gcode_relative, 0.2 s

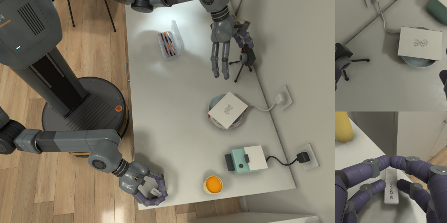R 807 -123 807, 80 9 -59, 12 -99 0, 0, tips 22 -9 173, 22 6 171, -22 18 176, -22 -18 175. L 738 434 989, 57 0 -82, -1 -100 0, 151, tips 22 92 173, 22 -92 173, -22 -92 173, -22 92 173. Camera 849 -149 1664, -24 33 -91, 79 61 1

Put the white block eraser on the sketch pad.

T1 G91 G1 X0.1 Y0.7 Z1.0 A0.0 B0.0 C0.0 S2.4
T1 M100 (thumb) 0.0 -7.8 2.7
T1 M100 (index) 0.0 11.3 4.4
T1 M100 (middle) 0.0 11.7 4.6
T1 M100 (ring) 0.0 -11.7 4.8
